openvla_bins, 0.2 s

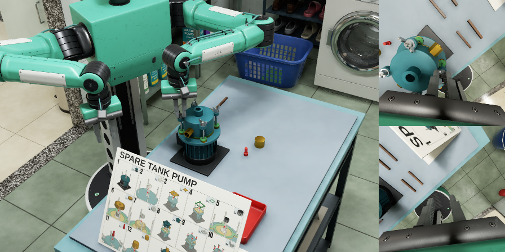R -251 30 1381, 3 79 62, -91 28 -31, 32. L -29 -43 1530, 4 79 61, -100 7 -2, 12. Base. Camera 1123, -4 -79 -61

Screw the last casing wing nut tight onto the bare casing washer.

128 128 128 128 128 128 73 128 128 128 131 191 177 16 128 128 128
